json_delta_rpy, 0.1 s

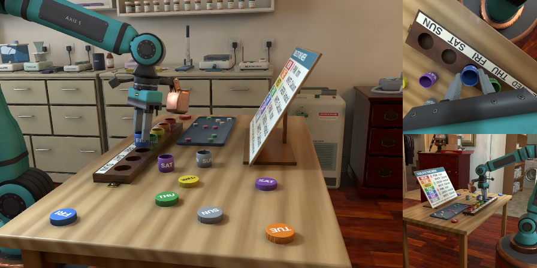R 420 -75 829, -15 -8 -99, -50 86 0, 37. Camera 489 -1068 1091, 9 96 -26, 99 -10 -3

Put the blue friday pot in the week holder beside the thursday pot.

{"arm": {"position": {"x": 0.0, "y": 0.0, "z": -3.5}, "grip": 0.00}}
